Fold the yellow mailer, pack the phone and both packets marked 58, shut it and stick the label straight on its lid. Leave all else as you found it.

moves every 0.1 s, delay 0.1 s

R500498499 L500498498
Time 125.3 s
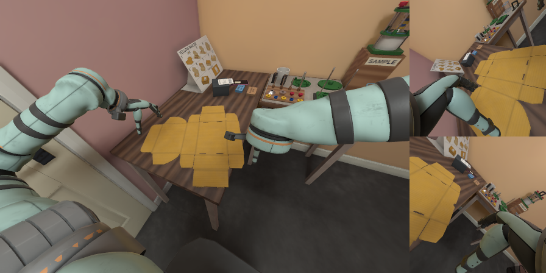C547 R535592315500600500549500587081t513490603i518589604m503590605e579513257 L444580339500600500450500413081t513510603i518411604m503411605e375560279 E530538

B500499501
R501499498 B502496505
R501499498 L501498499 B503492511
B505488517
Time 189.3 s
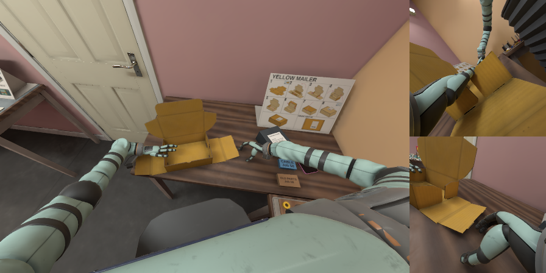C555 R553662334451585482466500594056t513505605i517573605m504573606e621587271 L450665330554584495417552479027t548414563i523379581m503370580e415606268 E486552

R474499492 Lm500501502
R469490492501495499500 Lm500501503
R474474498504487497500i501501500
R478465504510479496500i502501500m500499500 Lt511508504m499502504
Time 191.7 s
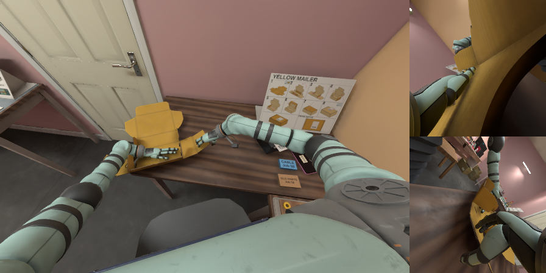C555 R504649339486598515402488486057t512504605i518575605m504571605e593594300 L451668328553585495417551479025t548413562i523379581m503371585e416606267 E486552

Rt500487499i495513499m501466465 Lt500501500
Rt500488498i496510498m502475463 Lt496499500
Lt494498500
Lt494497500
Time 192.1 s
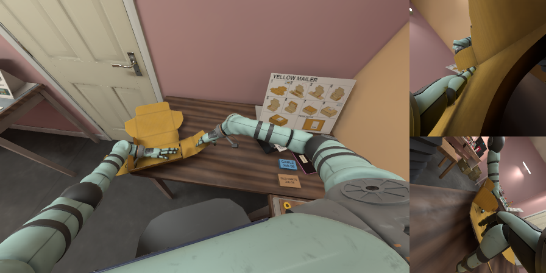C555 R504649339486598515402488486059t512491603i513588604m505537567e593594300 L451668328553585495417551479026t547413562i523379581m503371585e416606267 E486552

Rm500500496 Lt500499500
Rm500500498 Lt501500500
R500495499501500500500t501507501i500493501 L500499499501500501500
R503480500502500500500t501511498i500486494 L500503498505500504500t499500500
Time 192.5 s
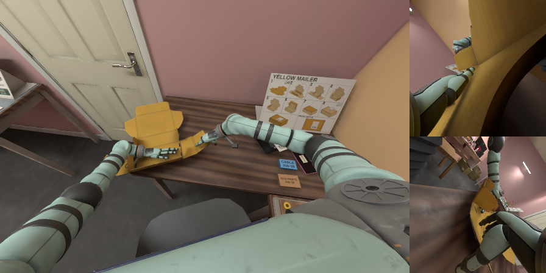C555 R504648339486598516402488486059t512490603i513587604m505537563e593594300 L451669328553585496416551480025t546412562i523379581m503371585e416607266 E486552

R505468504503499500500t500515492i500483489 L499508498510500507500t501500500
R504471515504499500500t500514487i500487487 L499511498513501508500
R502481526504499500500t500512489i501490492 L498512499514501508500
R500494534504499501500t501511493i501490497 L498511501513500508500
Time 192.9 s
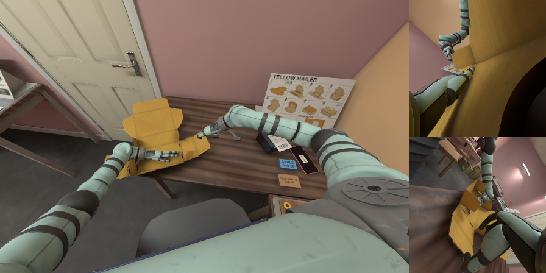C555 R505638346486597521402489484032t513508593i513568592m505537562e594588304 L450674328543590511411544489025t547412562i523379581m503371585e414610261 E486552

R498503535503499500500t501510497i501490499 L500509501511500507500
R498505530503499500500t501511499i501495499 L507505501506500504500
R498503522503499500500t501509500i501495500 L516500502502500501500
R500501511502500500500t499501500i500498499 L529499503501501500500t499500501
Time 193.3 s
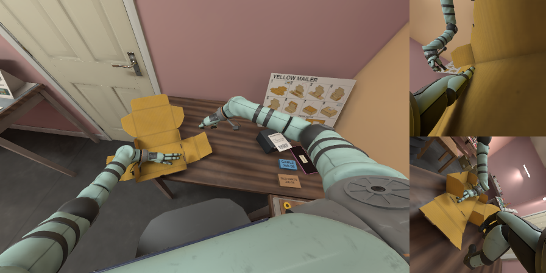C555 R505640359485596524402489482016t514520591i514559591m505537562e587589307 L453676330537591520408539493025t547412562i523379581m503371585e415612258 E486552

Rt500501499i501493498m500500498 L540499504500502500500
Rt500497500i500498500m499500500 L547499505500502501500
R500499499t501502500m500500501 L550499506500502501500t501501502i500501501
Rt500502499i500499500m500500501 L548499505500502500500e525496514
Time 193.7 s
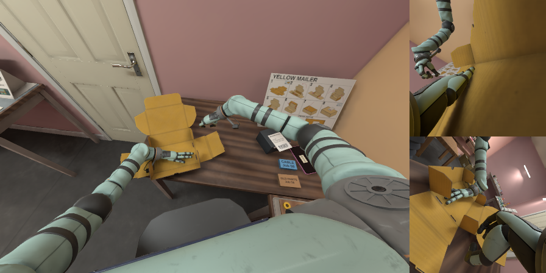C555 R505640360485596525402489482014t514520590i515556591m505536562e587589308 L473677332538591518408539496024t546412562i522379581m503371585e425613262 E486552

Rt500508497i501493497m500500498 L542499505e524495514
Rt500501500i500499500m500501500 L530499503501501500500t499501502e520495510
Rt500504499i500497499m500500499 L519498501t500502502
Rt500498502i499504502m500500501 L509499500i500501501
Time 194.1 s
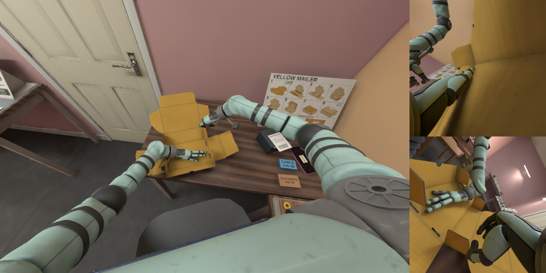C555 R504640360485596525402489482008t514524589i515553590m505537561e586589307 L487676334539591518408540498025t546412562i522380581m503371585e433611266 E486552

Rt500499501m500500501
Lt503502501
Lt504502501
hold
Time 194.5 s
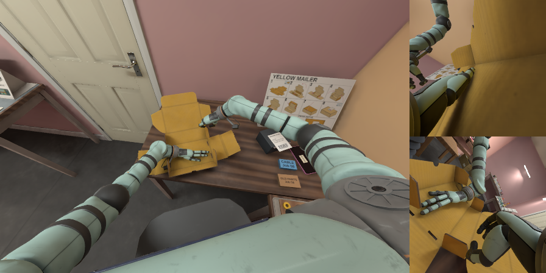C555 R504640360485596525402489482010t514523590i514555591m505537562e587589308 L488676334539590518408540498025t546413562i522380581m503371585e434611267 E486552

Lt504502501
R500498498
hold
Lt503502502
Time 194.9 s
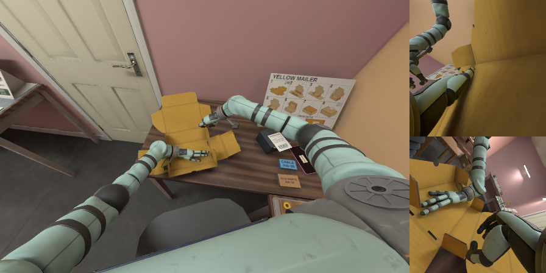C555 R504640360485596525402489482010t514523590i514556591m505537562e587589307 L488676334539590518408540498025t547413562i523380581m503371585e434611267 E486552

hold
hold
R501509500 Lt502501502
R502519500501499500500t500503500i500497500 Lt501501502
R502523500t500502499i500498499 Lt500501502
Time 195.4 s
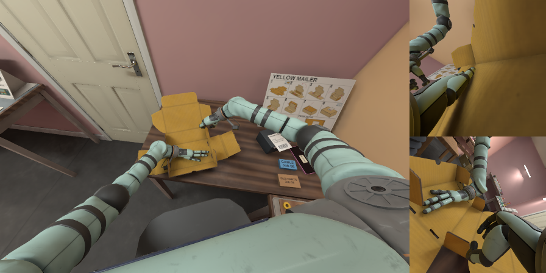C555 R505644360485596525402489482010t514524590i514555591m505537562e586592307 L488676334539590518408540498025t547413562i523380581m503371585e434611267 E486552

R502521501t501507498i501494498m500500498
R501512500t500501500i500499500m500499500 Lt501502502i500500501
Rt501503499i501496499m500500499
Rt500506497i501493497m500500498 Lt501501502
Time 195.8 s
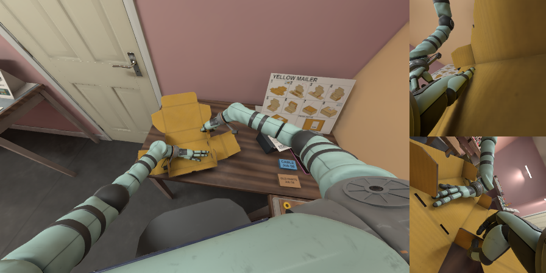C555 R506650361485595525402489481005t515527590i515552591m505536561e584595305 L488676334539590518408540498025t546413563i522379582m503371585e434611267 E486552

Rt501507497 Li500500499
Rt501510495i501491495m500500497 Li500502502
Rt501511495i501493497 Lt502502502i500500499
Rt502514494i502492497m500500497 Lt502502501
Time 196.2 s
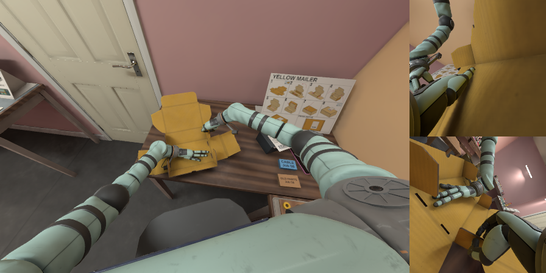C555 R506650361485596526402490481000t515529589i517543586m505538560e584595305 L488676334539590518408540498024t546413563i522381583m503371585e434611267 E486552

Rt502515493
Rt502515493i501493498 Li500499497
Rt502515492i502492496m500500498 Lt501501501i501499497
R498501499t502515492i502490496m500500498 L498498499t504502501i501499497
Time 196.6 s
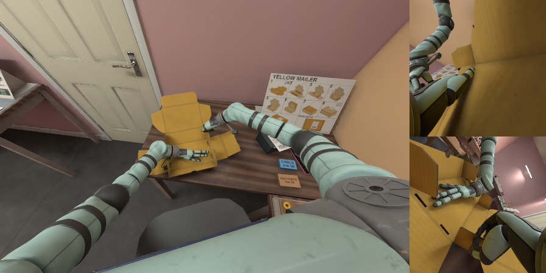C555 R506650361485595526402490481000t514531590i516543588m505538557e584595306 L487676334539590518408540498025t546413563i522380582m503371585e434611267 E486552

R497503499i502489494m500500498 L496496498i501499497
Rm500500498 L490495497i501499496
L484494496t502501500i500500499
Ri503487491m500500498 L479493494t498498499i500499499
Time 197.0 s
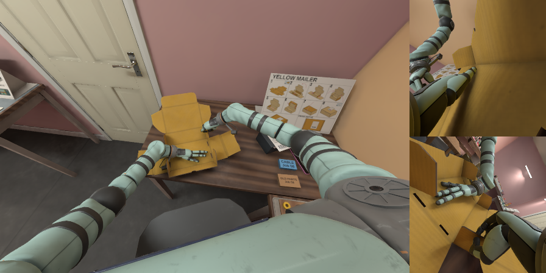C555 R505650361485595526402489481000t514532589i516544590m505538555e583595306 L484675333538591518408539498027t550415563i523380581m503371585e429612265 E486552

L476489494
L477477496t497498499
L481464499
L486457497501496498500i500499499
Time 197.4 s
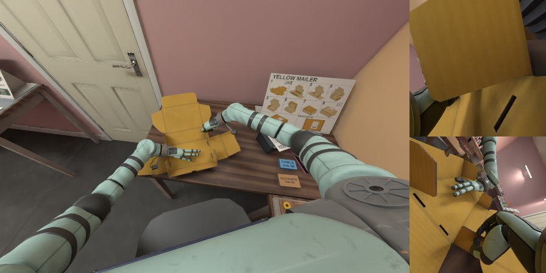C555 R505650361485595526402489481000t513532589i516544590m505538553e583595306 L474666332538591519408539498025t547413562i523379581m503371585e418613260 E486552

L489456494503492496500
L485464484504491495500
L479474475503491494500
L475486468503491494500
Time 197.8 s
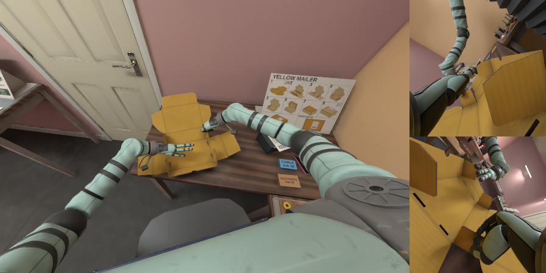C555 R505650361485595526402489481000t513532589i516544590m505538553e583595306 L467650326540587528411545488026t547413562i523378580m503371585e405614246 E486552

Rt503513494i503487490m500500499 L473499465503491494500
L476512469503492495500
L480520477503494497500
L489514487501497498500
